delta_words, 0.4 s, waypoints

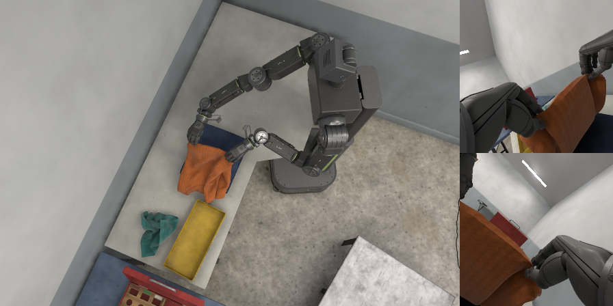R -224 1795 577, -28 74 -61, -31 -67 -67, 0, tips 18 29 103, 19 42 106, 3 38 106, -11 38 102, -23 39 92. L -64 1794 510, -60 78 -20, 57 59 58, 2, tips 9 -26 104, 18 -40 105, 3 -41 107, -11 -41 103, -23 -39 92. Base. Camera 2825, -3 96 28, 100 3 0

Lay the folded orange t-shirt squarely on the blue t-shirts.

R right 45 down 102 away 112 tipaway 3 ccw 2 tipright 1t501537478i495474485m502488492r500500500l500500500 L right 44 down 101 away 111 tipaway 3 tipright 4 close 2t509460477i496524486m502514491r501503499l500500500
